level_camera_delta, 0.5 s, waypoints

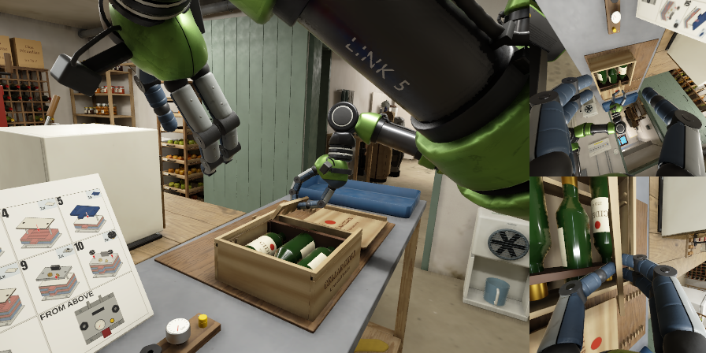R 92 241 764, -68 73 5, -66 -64 39, 3, tips 0 -10 145, 12 10 146, -12 9 146. L -80 37 342, 7 80 60, -72 -38 59, 70, tips 0 44 145, 12 -43 147, -12 -43 147. Base. Camera 408, 0 23 97, 100 -2 0

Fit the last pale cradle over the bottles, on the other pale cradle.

R475492425465584481497t500513494i500490496m500489495 L500500500500500500501t500499500i500499500m500499500 B500500500
